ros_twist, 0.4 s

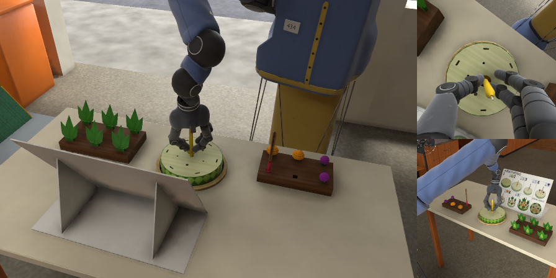R 754 -114 884, -25 -13 -96, -70 70 9, 10, tips 0 -16 178, 15 25 178, -15 8 174. Base. Camera 1451 359 1542, -69 -41 -60, -52 85 2

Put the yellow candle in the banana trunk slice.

twist: {linear: {x: 0.001, y: 0.000, z: -0.038}, angular: {x: 0.00, y: 0.00, z: 0.00}}
gripper: {position: 0.000}
thumb: {thumb_x: 0.000, thumb_y: 0.000, thumb_z: 0.000}
index: {index_x: 0.000, index_y: 0.000, index_z: 0.000}
middle: {middle_x: 0.000, middle_y: 0.000, middle_z: 0.000}
cmd_vel: {linear: {x: 0.000, y: 0.000}, angular: {z: 0.000}}
